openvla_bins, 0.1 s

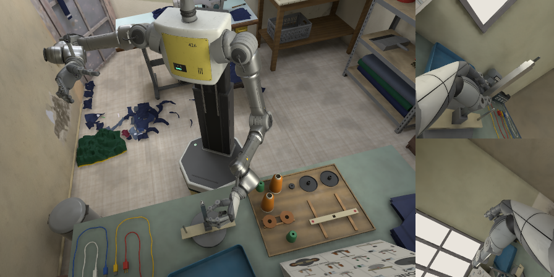R -422 -186 826, 81 36 -47, -56 71 -42, 104, tips 9 -10 133, 25 112 135, 7 113 135, -11 113 131. L 1 305 973, -96 29 -1, -23 -75 63, 11, tips 16 -37 133, 25 -64 135, 7 -64 135, -11 -47 60. Base. Camera 1104, -9 -61 -79

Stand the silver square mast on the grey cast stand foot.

128 128 128 128 128 128 255 128 128 128 128 128 128 128 128 128 128 128 128 128 128 128 128 128 128 0 127 134 130 129 121 130 128 130 125 128 128 128 128 128 128
